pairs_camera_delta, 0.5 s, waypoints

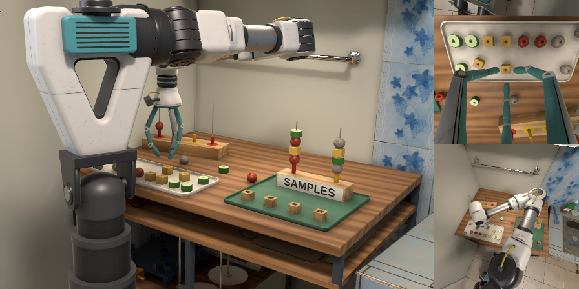R -150 27 1570, -2 97 25, -42 -24 88, 40, tips 0 -27 200, 22 13 200, -23 13 199. Base. Camera 501, 2 -97 -26

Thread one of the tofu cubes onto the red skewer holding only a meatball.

position x=+1 y=+46 z=+12 grip=+1 thumb thumb_x=+0 thumb_y=+0 thumb_z=+0 index index_x=+0 index_y=+0 index_z=+0 middle middle_x=+0 middle_y=+0 middle_z=+0 | base forward=+0 left=+0 turn_left=+0.0
